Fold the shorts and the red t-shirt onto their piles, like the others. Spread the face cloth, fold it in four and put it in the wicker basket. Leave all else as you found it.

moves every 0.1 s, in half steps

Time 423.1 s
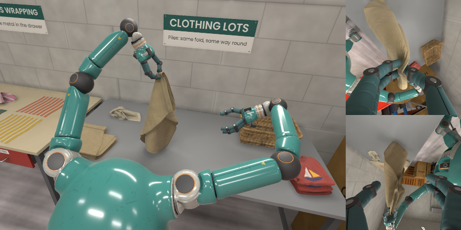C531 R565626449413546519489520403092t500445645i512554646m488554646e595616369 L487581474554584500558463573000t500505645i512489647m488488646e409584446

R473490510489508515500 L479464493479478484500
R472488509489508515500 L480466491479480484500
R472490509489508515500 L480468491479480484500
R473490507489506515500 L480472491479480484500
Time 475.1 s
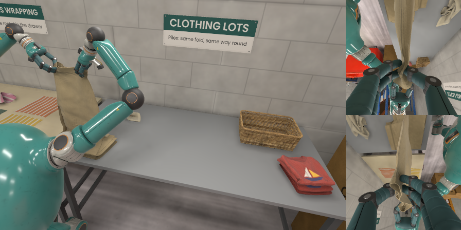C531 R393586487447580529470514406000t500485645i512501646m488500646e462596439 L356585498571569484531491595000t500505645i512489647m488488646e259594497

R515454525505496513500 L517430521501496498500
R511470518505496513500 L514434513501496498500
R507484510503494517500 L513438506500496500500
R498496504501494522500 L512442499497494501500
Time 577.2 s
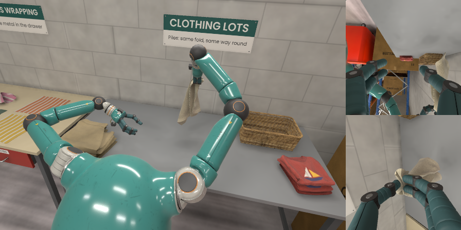C531 R539597507515575564482566427002t500487646i512506644m488507645e564594416 L458656474586547479524500597065t500542646i512459647m488459646e346637446

hold
hold
hold
hold
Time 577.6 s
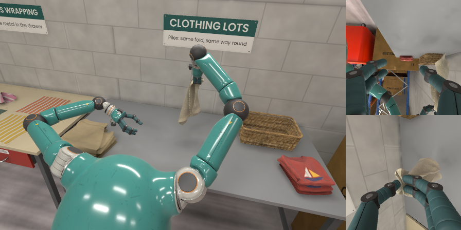C531 R539597507515575564482566427002t500487646i512506644m488507645e564594416 L458656474586547479524500597065t500542646i512459647m488459646e346637446

hold
hold
hold
hold
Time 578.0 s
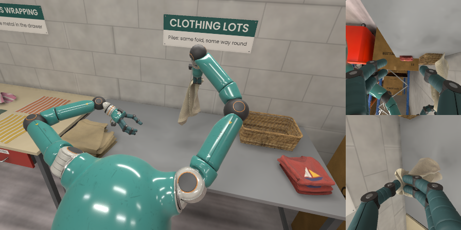C531 R539597507515575564482566427002t500487646i512506644m488507645e564594416 L458656474586547479524500597065t500542646i512459647m488459646e346637446

hold
hold
hold
L511494501500494500500t500495500i500505500m500505500
L525488503500488500500t500488500i500512500m500512500
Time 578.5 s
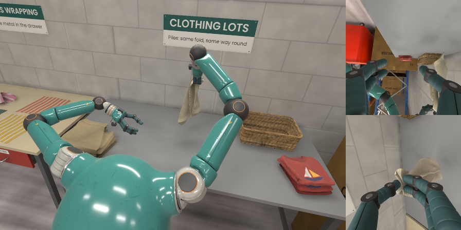C531 R539597507515575564482566427002t500487646i512506644m488507645e564594416 L460655474586547481521500598062t500540646i512461647m488461646e346637446

L538484504500482500500t500488500i500512500m500512500
L548480506500476500500t500488500i500512500m500512500
L551478508500474500500t500493498i500505499m500505499
L552478506500474500500t500497500i500503500m500502500
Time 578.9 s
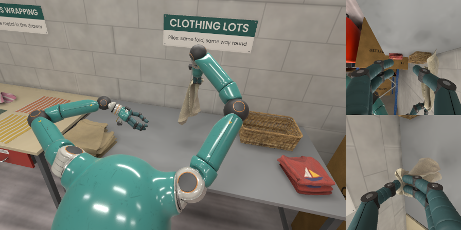C531 R539597507515575564482566427002t500487646i512506644m488507645e564594416 L470651476588547496504500600037t500527645i512473646m488473646e349634450

L549480507500474500500t500494498i500504499m500504499
L549480507500474500500t500487497i500510498m500509498
L549482509500474500500t500498500i500502500m500501500
L547482508500472500500t500504502i500499501m500499501
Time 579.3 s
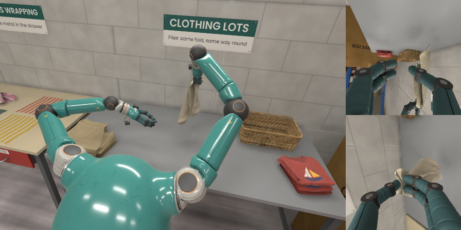C531 R539597507515575564482566427002t500487646i512506644m488507645e564594416 L481647478587548514484500599025t500520644i512478646m488478645e356629455

L546484510500472500500t500508502
L546486510500474500500
L545488512500474500500e556488532
L544488514501472498500e558490531
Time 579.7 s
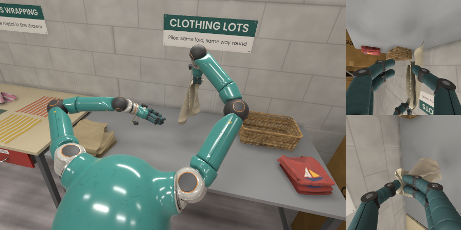C531 R539597507515575564482566427002t500487646i512506644m488507645e564593416 L491644481582548531465500594034t500526645i512475647m488475646e367625462

L544488514501472498500e565496532
L544488515500472500500e565494530
L544488515500474500500
L542490515500474500500
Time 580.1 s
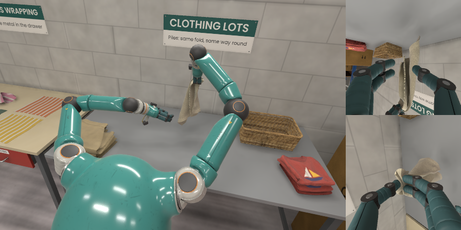C531 R539597507515575564482566427002t500487646i512506644m488507645e564594416 L501642484575547547447500585034t500527645i512475647m488475646e382624468

L541492516500472500500
L539492516500474500500
L535492514500478500500
L530494511500480500500
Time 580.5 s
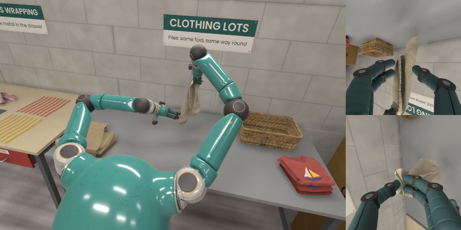C531 R539597507515575564482566427002t500487646i512506644m488507645e564594416 L509640488565547559432500574034t500527645i512475647m488475646e398622472

L522496510501486498500
L515500507500490500500
L507500503502494501500
hold
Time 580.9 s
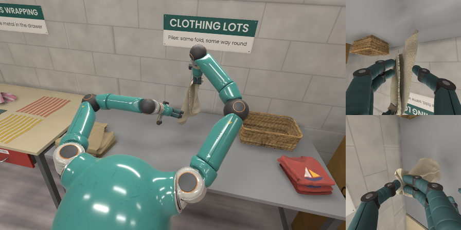C531 R539597507515575564482566427002t500487646i512506644m488507645e564594416 L512639489561547564428500569034t500527645i512475647m488475646e405622472

hold
hold
hold
L505506504501504498500t500495500i500505500m500505500
L511512509501508498500
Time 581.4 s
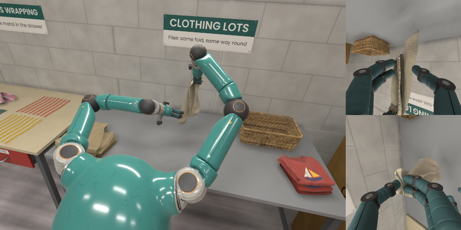C531 R539597507515575564482566427002t500487646i512506644m488507645e564594416 L512640490562546563429500570031t500525645i512477647m488477646e404622472

L517520516502514496500i500505500
L523526522502518495500t500495500i500505500m500505500
L525526522504518495500t500498499i500502499m500502499
L525526522504518495500t500491497i500507498m500507498
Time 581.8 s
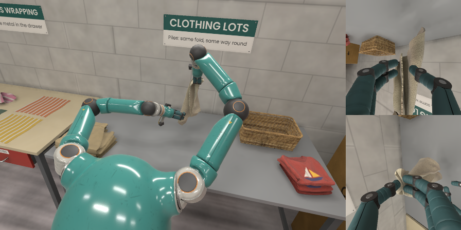C531 R539597507515575564482566427002t500487646i512506644m488507645e564594416 L518645494571543556438500579021t500520645i512482646m488482646e403628473

L525526522504518495500t500498500i500502500m500501500
L523526522502518495500t500493498i500506498m500505499
L520524518502516495500t500502502i500498501m500499501
L519520515503514497500m500499501
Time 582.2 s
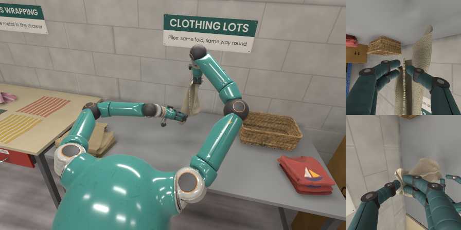C531 R539597507515575564482566427002t500487646i512506644m488507645e564594416 L523651498579539547449500586013t500515644i512485646m488485646e402635474

L515514511503510497500
L509510509501506498500
Lt500501500
hold
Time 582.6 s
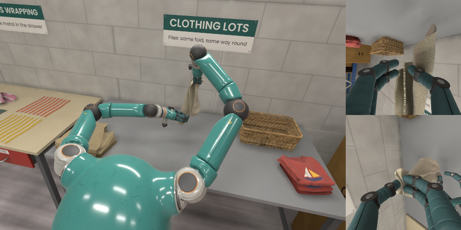C531 R539597507515575564482566427002t500487646i512506644m488507645e564594416 L525652500581538544452500588018t500518645i512483647m488483646e402637474

L500500500
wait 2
L505500504
L510500507
L518500508
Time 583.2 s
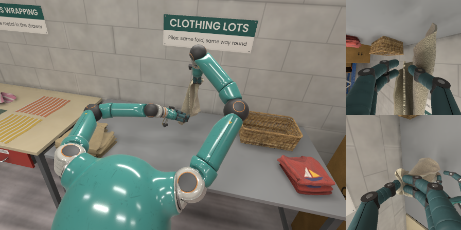C531 R539597507515575564482566427002t500487646i512506644m488507645e564594416 L526652501581538544452500588018t500518645i512483647m488483646e404637474

L524500511e520494500
L525500513e524496500
L524500511e524500500
L524502511e522498499
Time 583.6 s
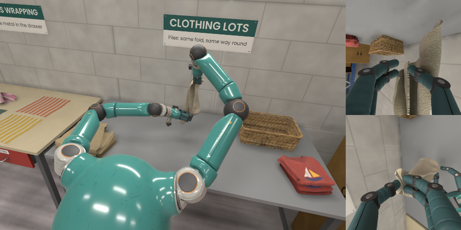C531 R539597507515575564482566427002t500487646i512506644m488507645e564594416 L531652503581538544452500588018t500518645i512483647m488483646e409637474

L523502513e522498499
L521500512e521496498
L517500510
L515498507
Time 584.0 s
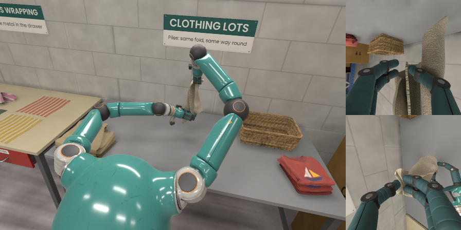C531 R539597507515575565482566427002t500487646i512506644m488507645e564593416 L536652506581538544452500588018t500518645i512483647m488483646e414636474

L509504504
hold
L502500501
hold
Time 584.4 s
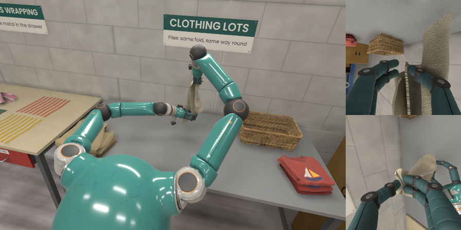C531 R539597507515575564482566427002t500487646i512506644m488507645e564593416 L537653506581538544452500588018t500518645i512483647m488483646e415636474

hold
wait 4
Li500501500m500501500
Lt500495500i500505500m500505500
hold
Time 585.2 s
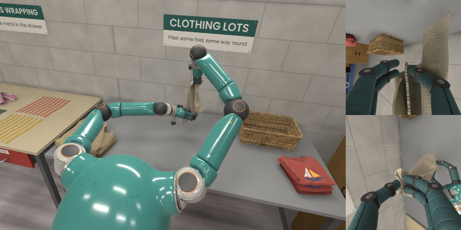C531 R539597507515575564482566427002t500487646i512506644m488507645e564593416 L537653506581538544452500588014t500516645i512485647m488485647e415636474

Li500505500m500505500
Lt500495500i500505500m500505500
Lt500495500i500505500m500505500
Li500505500m500505500
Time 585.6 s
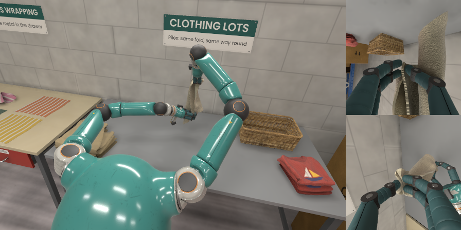C531 R539597507515575564482566427002t500487646i512506644m488507645e564593416 L537653506581538544452500588003t500510645i512491647m488491647e415636474

Lt500495500i500505500m500505500
Lt500495500i500505500m500505500
Lt500495500i500505500m500506500
Lt500494499i500506499m500507499
Lt500496498i500503498m500504498
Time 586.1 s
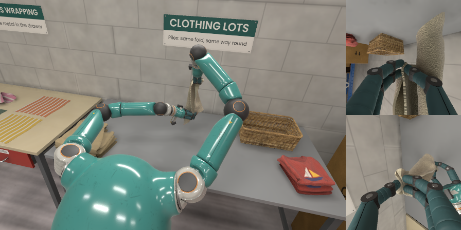C531 R539597507515575564482566427002t500487646i512506644m488507645e564593416 L537653506581538544452500588000t500509647i512494648m488493648e415636474

Lt500485493i500512495m500512494
Lt500476487i500519491m500520490
Lt500471482i500523488m500524487
hold
Li500519489
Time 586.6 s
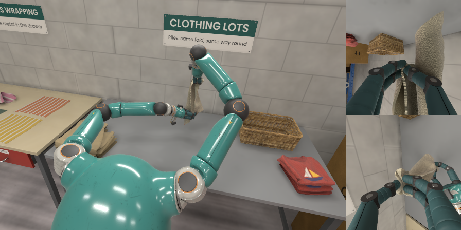C531 R539597507515575564482566427002t500487646i512506644m488507645e564593416 L537653506581538544452500588000t500507646i512498646m488494647e415636474

Lt500473483
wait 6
R502500501 L489496506503502503500
R505500502501498503500 L477492512505504509500
R509502504503496503500 L466488517508504517500
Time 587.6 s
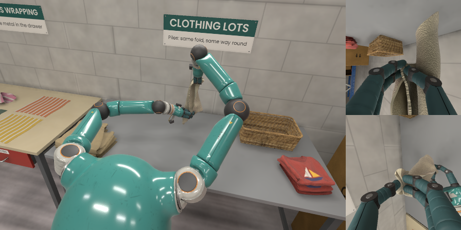C531 R539597507514575565482566427002t500487646i512506644m488507645e565594416 L534652508580541544454496589000t500507646i512498646m488494647e413634474

R513504506502496505500 L458486520509504519500
R514506508502496505500 L457486522510504522500
R513508510502496505500 L459486523510504522500e481454494
R514510508502496505500 L461484524510504522500
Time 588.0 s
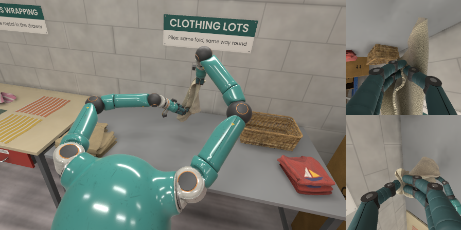C531 R542599509509574566482567428002t500487646i512506644m488507645e567596416 L524649513574550545459482589000t500506646i512499646m488494647e408625473

R514510508 L462482525510504522500
R515512511501498503500 L467486524509504524500
R515512511501498503500 L470482523510504522500
R517512512501498503500 L470484526510504522500
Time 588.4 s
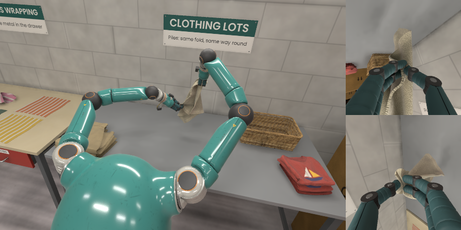C531 R545601511506574567482567428002t500487646i512506644m488507645e569598415 L517645518567558547466469589000t500506646i512499646m488494647e406618471

R516514514 L470484526510504522500
R516520514 L473482525510504522500
R518522515 L473482525510504522500
R517524516 L478482525510504522500
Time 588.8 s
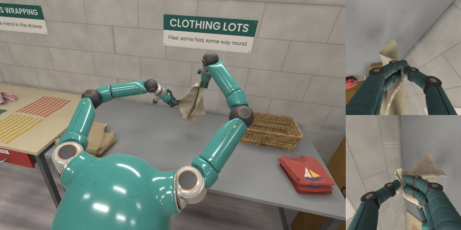C531 R549606515506574567482567428002t500487646i512506644m488507645e571600416 L510642524558565549475457587000t500506646i512500645m488494647e406614470

R517526516 L479482526510504522500
R517526516 L482482525510504522500
R517526516 L487480525510504522500
R514528517 L492480523510504522500
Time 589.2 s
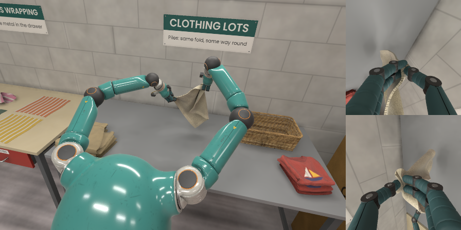C531 R553611518506574567482567428002t500487646i512506644m488507645e572603417 L507638530549570552486448584000t500506646i512500645m488494647e410611469

R514528517 L494478522512504523500
R514530517 L496476523512504523500
R514528517 L498474523510502522500
R511532518 L499476522510502522500
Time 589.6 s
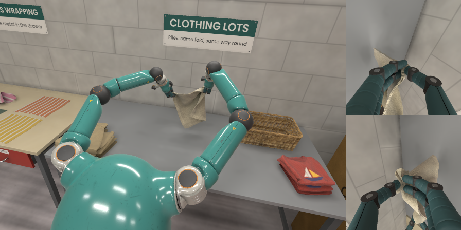C531 R556618522506574567482567428002t500487646i512506644m488507645e572606419 L506633535538573556498440580000t500506646i512500645m488494647e419608467

R511532518 L499474522510504522500
R511534518 L498474523510504522500
R511534518 L501472522510504522500
R510532518 L502474519511504520500
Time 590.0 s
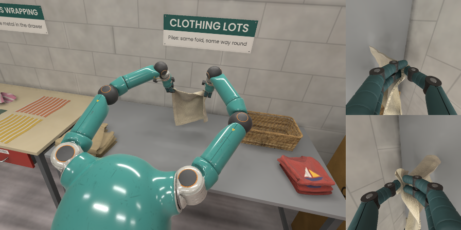C531 R558625526506574567482567428002t500487646i512506644m488507645e573610420 L505627540528575560511435575000t500506645i512500645m488495647e429605463

R509528515 L502478514509502515500
R506520511 L499484511506502511500
R503514508 L498488508505502509500
hold
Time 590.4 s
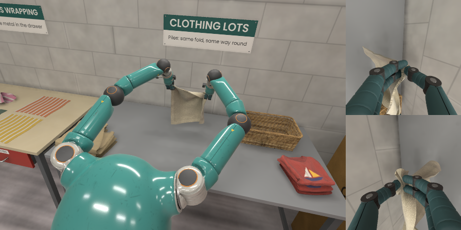C531 R559630529506574567482567428002t500487646i512506644m488507645e573613422 L505624542523574563518433572000t500506645i512500645m488495647e437604460

R500502500
hold
hold
hold
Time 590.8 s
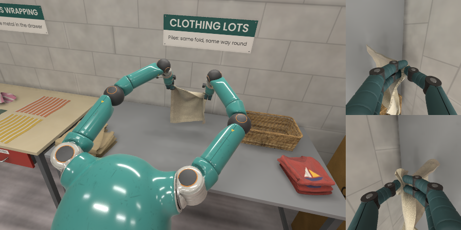C531 R559630529506574567482567428002t500487646i512506644m488507645e573613422 L505624542523574563517433572000t500506645i512500645m488495647e437604460

hold
hold
hold
hold
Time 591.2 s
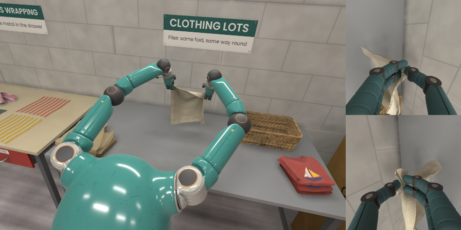C531 R559630529506574567482567428002t500487646i512506644m488507645e573613422 L505624542523574563517433572000t500506645i512500645m488495647e437604460

hold
hold
hold
hold
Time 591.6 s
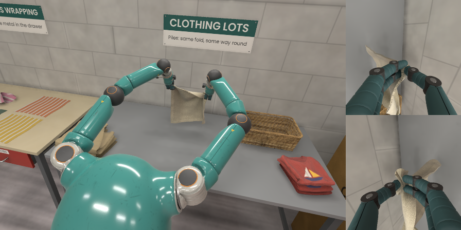C531 R559630529506574567482567428002t500487646i512506644m488507645e573613422 L505624542523574563517433572000t500506645i512500645m488495647e437604460

hold
hold
hold
hold
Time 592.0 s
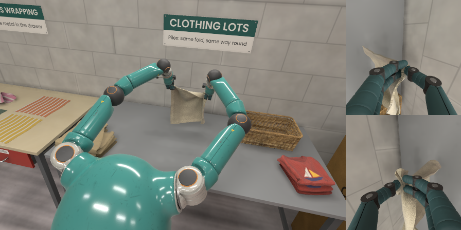C531 R559630529506574567482567428002t500487646i512506644m488507645e573613422 L505624542523574563517433572000t500506645i512500645m488495647e437604460

hold
hold
hold
hold
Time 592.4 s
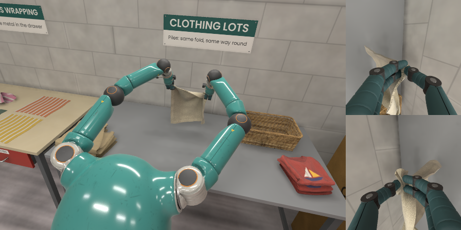C531 R559630529506574567482567428002t500487646i512506644m488507645e573613422 L505624542523574563517433572000t500506645i512500645m488495647e437604460

hold
hold
hold
hold
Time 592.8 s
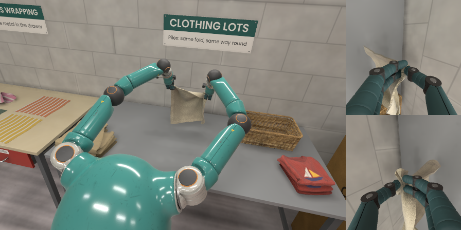C531 R559630529506574567482567428002t500487646i512506644m488507645e573613422 L505624542523574563517433572000t500506645i512500645m488495647e437604460

hold
hold
hold
hold
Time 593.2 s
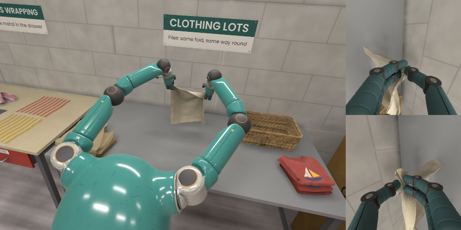C531 R559630529506574567482567428002t500487646i512506644m488507645e573613422 L505624542523574563517433572000t500506645i512500645m488495647e437604460

R502504501499498497500 L500502500
R504510502499494493500 L499506502
R504518502499492488500 L499512502
R504524502500492487500 L497514501
